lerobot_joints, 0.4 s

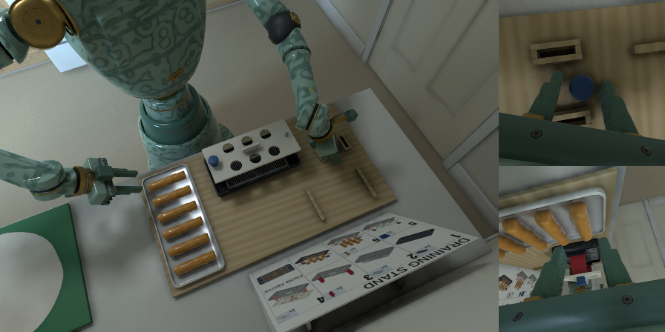R joints 46 92 -72 122 135 -37 -66, 354 -298 97, 24 68 -70, -94 33 0, 39. L joints 64 9 -57 55 56 -107 -59, 644 190 34, 29 35 -89, 77 -64 0, 44. Torso joints 318. Base. Camera 843 -305 912, -34 28 -89, 68 73 -3
{"right_j1.pos": 45.7, "right_j2.pos": 92.5, "right_j3.pos": -71.8, "right_j4.pos": 121.8, "right_j5.pos": 134.5, "right_j6.pos": -37.3, "right_j7.pos": -65.6, "right_grip.pos": 35, "left_j1.pos": 64.3, "left_j2.pos": 9.4, "left_j3.pos": -56.8, "left_j4.pos": 55.3, "left_j5.pos": 55.7, "left_j6.pos": -107.2, "left_j7.pos": -59.5, "left_grip.pos": 40, "t1.pos": 318.1, "forward.pos": 0.0, "left.pos": 0.0, "turn_left.pos": 0.0}

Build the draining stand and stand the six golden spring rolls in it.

{"right_j1.pos": 45.7, "right_j2.pos": 92.4, "right_j3.pos": -71.8, "right_j4.pos": 121.8, "right_j5.pos": 134.6, "right_j6.pos": -37.3, "right_j7.pos": -65.6, "right_grip.pos": 35, "left_j1.pos": 64.5, "left_j2.pos": 9.2, "left_j3.pos": -56.8, "left_j4.pos": 54.9, "left_j5.pos": 55.7, "left_j6.pos": -107.1, "left_j7.pos": -59.6, "left_grip.pos": 0, "t1.pos": 318.1, "forward.pos": 0.0, "left.pos": -0.1, "turn_left.pos": 0.0}
